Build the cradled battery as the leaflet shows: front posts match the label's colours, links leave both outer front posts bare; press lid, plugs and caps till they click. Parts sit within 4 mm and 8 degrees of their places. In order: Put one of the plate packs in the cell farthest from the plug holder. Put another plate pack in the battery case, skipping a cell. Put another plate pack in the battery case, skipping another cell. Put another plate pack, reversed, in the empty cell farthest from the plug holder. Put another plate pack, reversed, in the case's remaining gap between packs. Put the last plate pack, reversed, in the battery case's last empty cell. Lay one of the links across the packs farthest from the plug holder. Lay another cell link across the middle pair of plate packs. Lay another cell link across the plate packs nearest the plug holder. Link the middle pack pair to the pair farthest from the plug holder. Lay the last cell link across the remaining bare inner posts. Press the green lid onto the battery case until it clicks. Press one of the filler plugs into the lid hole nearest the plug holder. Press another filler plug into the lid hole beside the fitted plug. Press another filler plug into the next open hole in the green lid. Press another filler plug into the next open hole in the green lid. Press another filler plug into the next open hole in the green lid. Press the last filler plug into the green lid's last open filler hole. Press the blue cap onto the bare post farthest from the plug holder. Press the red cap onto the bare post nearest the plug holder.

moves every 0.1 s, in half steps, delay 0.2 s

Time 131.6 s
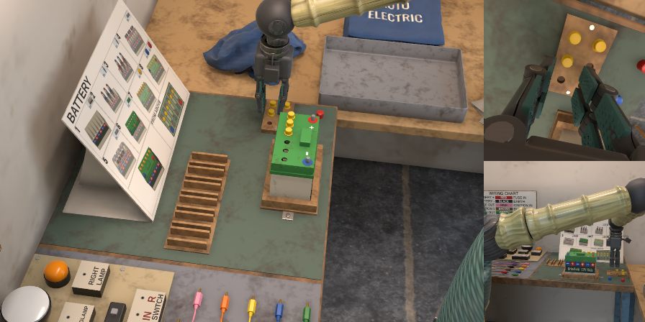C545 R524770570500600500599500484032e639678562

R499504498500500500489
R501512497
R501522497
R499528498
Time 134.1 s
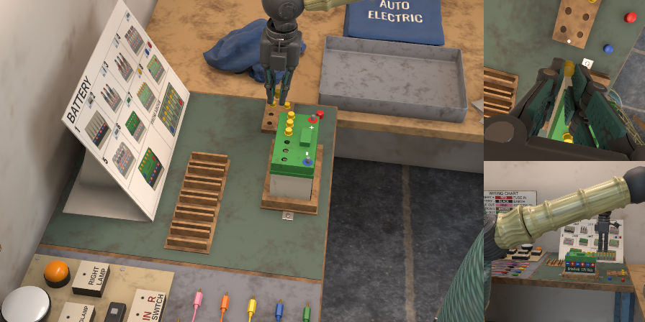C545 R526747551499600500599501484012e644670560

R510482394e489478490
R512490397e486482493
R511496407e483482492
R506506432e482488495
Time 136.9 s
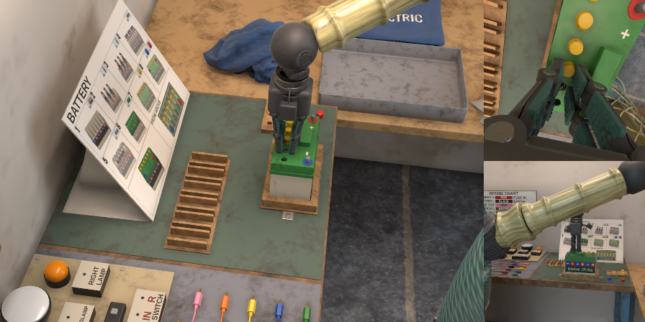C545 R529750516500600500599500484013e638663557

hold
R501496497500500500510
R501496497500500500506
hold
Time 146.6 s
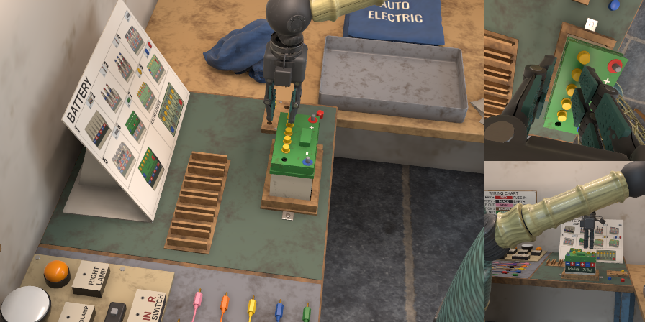C545 R527744536500600499599500484032e643665558

R494542597e497528509
R494552590e492528510
R494558583e489528509
R493560578e487528509
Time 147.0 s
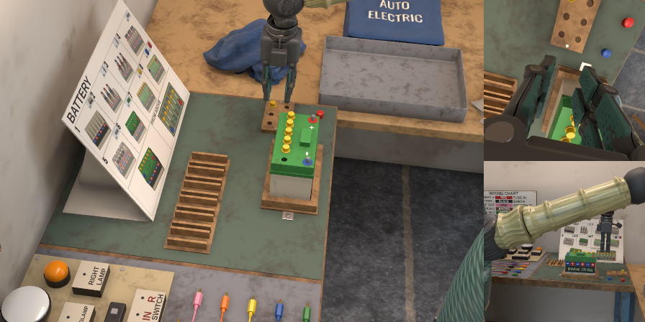C545 R526750558500600499599500484032e644671560

R496554564e485524507
R497544543e487520506
R497536521
R499528506
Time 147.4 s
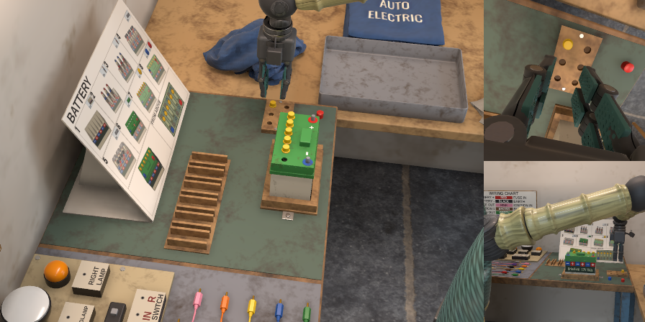C545 R525763575500600499599500484032e642677562

R499520498
hold
hold
hold
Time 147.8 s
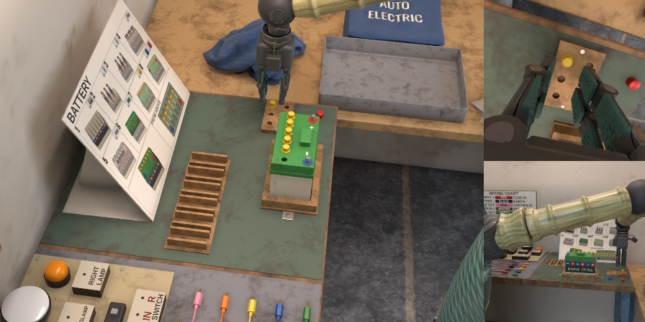C545 R525770578500600500599500484032e640679563

R501508497500500500489
R501520497
R500528500
R500530500
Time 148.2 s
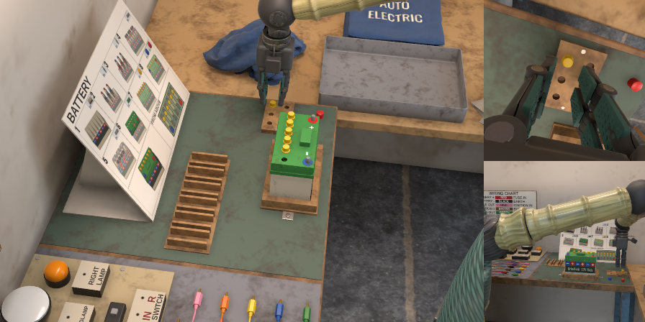C545 R525772578500600500599500484021e640680563

R499526498
R501518497
hold
hold
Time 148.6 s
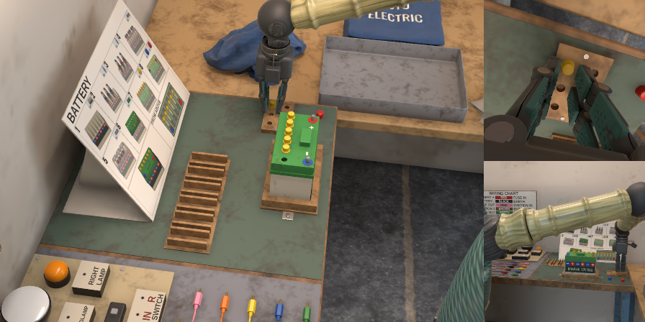C545 R525777578500600500599500484021e639681563

R499498498502498499479
hold
R499500498500500500500
hold
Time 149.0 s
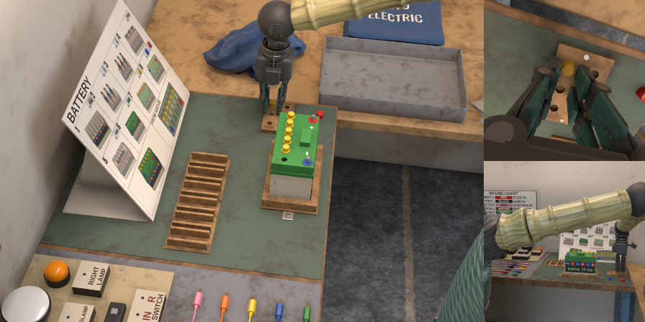C545 R525778578500600500599500485014e638681563

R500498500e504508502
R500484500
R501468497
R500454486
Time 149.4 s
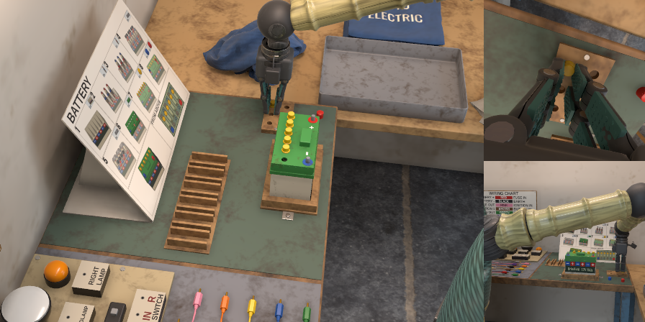C545 R525777578500600500599500484012e638682563

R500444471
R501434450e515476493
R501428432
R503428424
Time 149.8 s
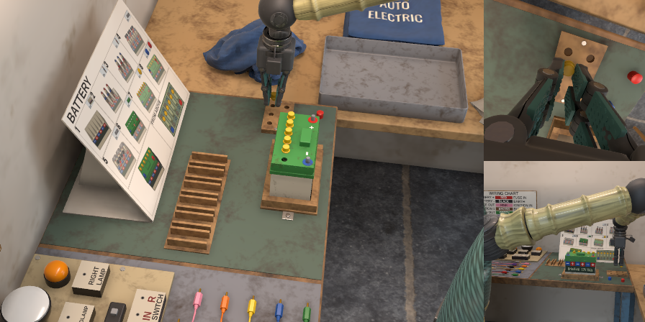C545 R525767574500600500599500484014e641678562

R503428420
R502432415e505468490
R503440412e502474492
R503454405e496474491
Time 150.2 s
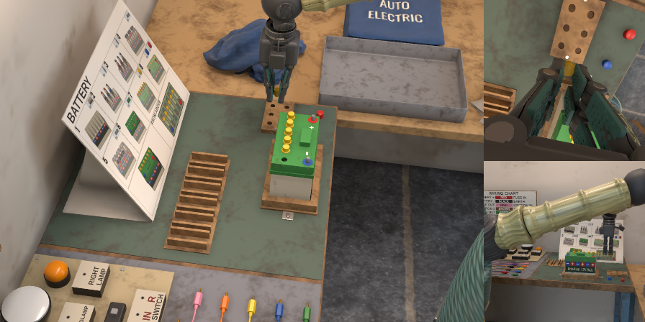C545 R526750556500600501599500484012e644670560

R504470400e491474489
R504482395e483474489
R504490392e479476490
R504494392e474476489
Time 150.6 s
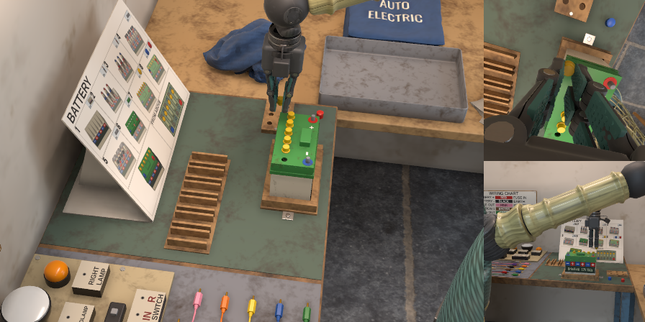C545 R526742535500600501599500484012e643664557

R504494395e471474488
R504496402e468476487
R502502415e468480487
R501510440e474488493
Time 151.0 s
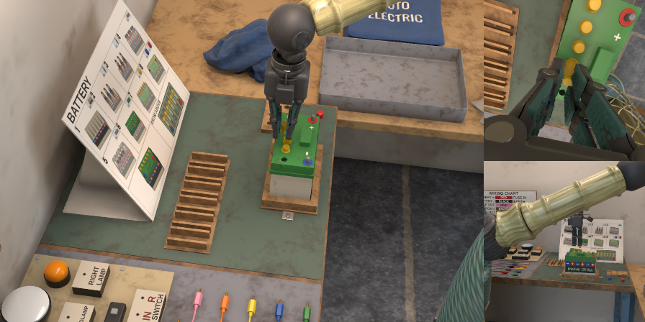C545 R527741515500600501599500484012e638659555

R500516464e482496498
R501522483e488504500
R501524494e492510503
R499514498
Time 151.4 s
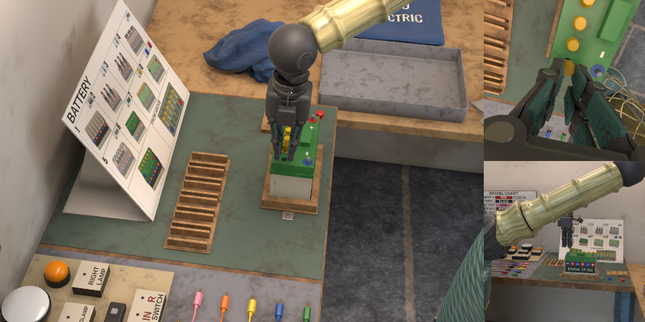C545 R527744504500600500599500484012e633656554

hold
hold
R500504500
R499510498
R499514498
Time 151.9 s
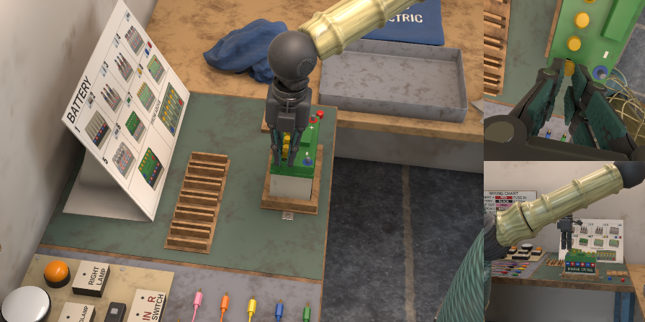C545 R527746503500600500599500484012e632657554

R499516498
R500518500
R502522499
R499522498
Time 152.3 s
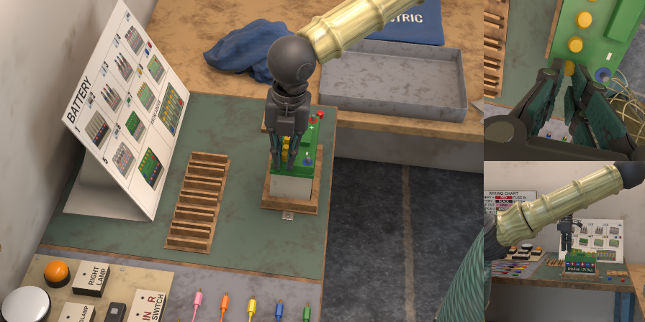C545 R527749503500600500599500484012e631658554

R499528498
R501528497497500499500
hold
R502516499
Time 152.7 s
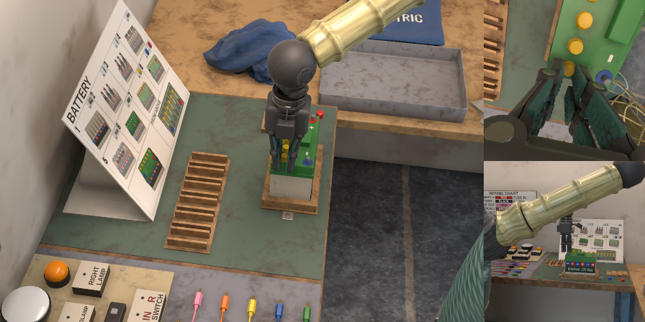C545 R527750503500600502599501484013e629657554

R502508499e504514507
R500500500e503510505
R499496498e504504502
R501494497
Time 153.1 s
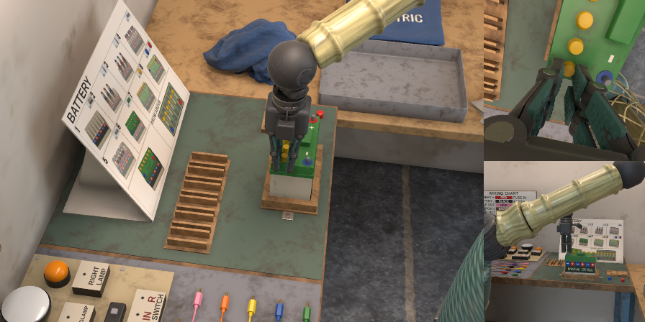C545 R527751503500600501599500484013e630658554

hold
hold
R501496497500500500510
R501496497500500500506
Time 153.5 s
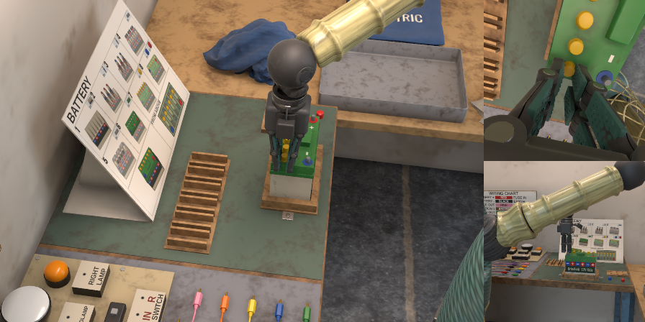C545 R527750503500600500599500484013e630659555

hold
hold
R498492501
R500476500
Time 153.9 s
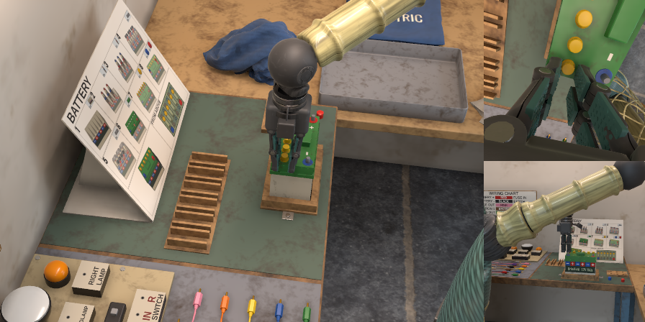C545 R527750503500600500599500484019e631659554

R503466505502500499513
R508466519
R516476547e543514511
R528492577e565532520
